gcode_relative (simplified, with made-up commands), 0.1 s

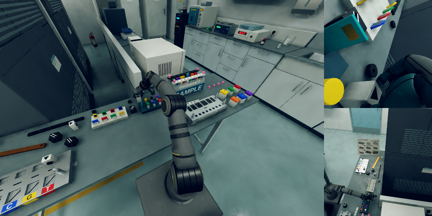R 659 -4 52, 36 -7 -93, 20 98 0, 17, tips 13 18 104, 14 58 105, 5 37 59. Base. Camera 12 122 583, 62 -31 -72, -45 -89 0

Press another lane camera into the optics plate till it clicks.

G91 G1 X0.2 Y-0.1 Z8.0 A-0.1 B-0.2 C-2.6 S1.9
